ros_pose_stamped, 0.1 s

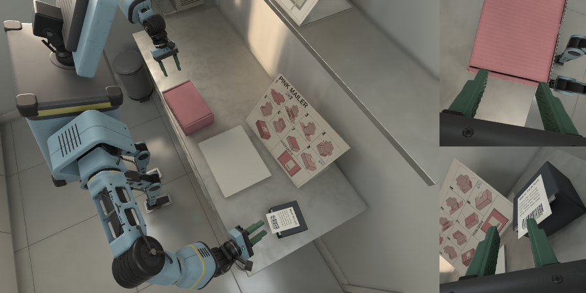R 427 -640 121, 97 13 -19, -4 -74 -67, 34. L 396 163 183, 5 -43 -90, -100 -9 -1, 60. Base. Camera 235 -677 1071, 19 39 -90, 90 -44 0
right_pose: {position: {x: 0.4274, y: -0.6403, z: 0.1211}, orientation: {x: -0.735, y: 0.236, z: -0.576, w: 0.271}}
right_gripper: {position: 0.0342}
left_pose: {position: {x: 0.3965, y: 0.1633, z: 0.1825}, orientation: {x: 0.721, y: -0.657, z: 0.165, w: 0.146}}
left_gripper: {position: 0.0598}
base: {forward: 0.0000, left: 0.0000, turn_left: 0.000}

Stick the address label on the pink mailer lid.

right_pose: {position: {x: 0.4296, y: -0.6362, z: 0.1141}, orientation: {x: -0.715, y: 0.285, z: -0.548, w: 0.328}}
base: {forward: -0.0001, left: 0.0000, turn_left: 0.000}
